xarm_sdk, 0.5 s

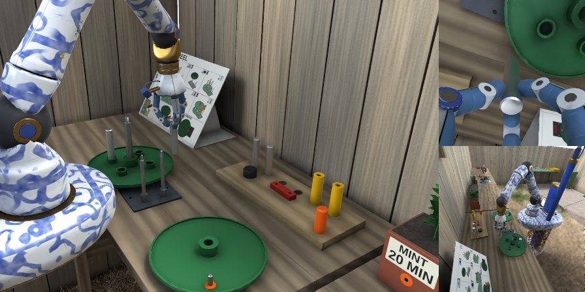R 471 183 177, 5 0 -100, 18 98 1, 16, tips 0 -16 146, 13 7 146, -15 8 146. Base. Camera -22 -800 613, 50 75 -42, 84 -55 2
arm.set_servo_cartesian([471.4, 182.7, 177.4, 179.7, 3.0, 169.8])
arm.set_gripper_position(98)
arm.move_thumb(0.0, -16.1, 145.7)
arm.move_index(13.3, 7.4, 146.1)
arm.move_middle(-15.1, 8.3, 145.6)
base.move(0.0, 0.0, 0.0)

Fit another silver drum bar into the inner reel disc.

arm.set_servo_cartesian([418.1, 288.5, 169.1, 179.5, 2.5, 169.8])
arm.set_gripper_position(9)
arm.move_thumb(0.0, -7.0, 141.6)
arm.move_index(0.1, 0.3, 138.9)
arm.move_middle(-3.1, 2.3, 139.6)
base.move(0.0, -0.2, 0.0)
